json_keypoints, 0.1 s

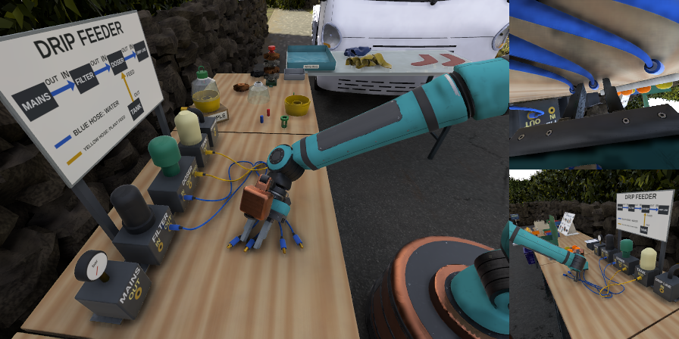R 791 -39 795, 44 69 -57, -84 53 0, 30. Camera 760 292 1308, 3 -77 -64, -100 -1 -4
{"arm": {"points": [738.4, -122.6, 863.8, 812.0, -52.8, 795.1, 769.9, -26.1, 795.1]}}

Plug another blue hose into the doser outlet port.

{"arm": {"points": [738.3, -123.3, 864.1, 799.3, -45.4, 795.3, 782.4, -34.7, 795.4]}}
